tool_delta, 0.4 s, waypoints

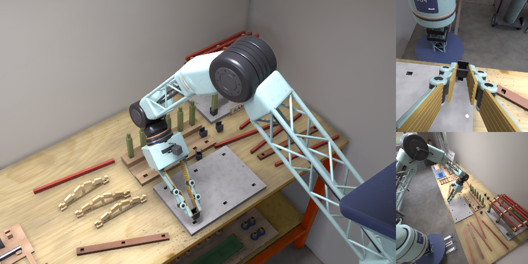R 14 1311 837, 42 71 -56, -81 2 -58, 22. Base. Camera 1379, 2 75 66, 100 -3 0

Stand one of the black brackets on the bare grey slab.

R491498512500502497478 B500500500
